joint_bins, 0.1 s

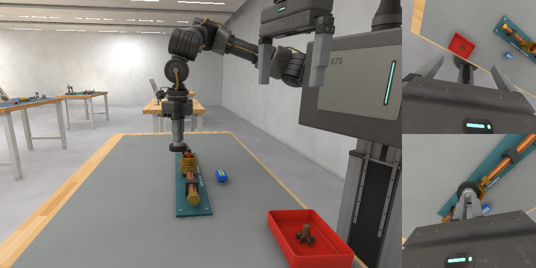R joints 117 35 -121 104 -70 17 -152, 528 -290 139, 0 -1 -100, -79 -62 0, 12. L joints 156 1 -140 107 -26 52 -164, 451 80 329, 0 0 -100, 0 -100 0, 110. Torso joints 701. Base. Camera 753 389 331, -40 -88 -24, -91 41 1

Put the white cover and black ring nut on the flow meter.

128 128 129 135 128 127 127 16 128 128 128 128 128 128 128 255 128 128 128 128
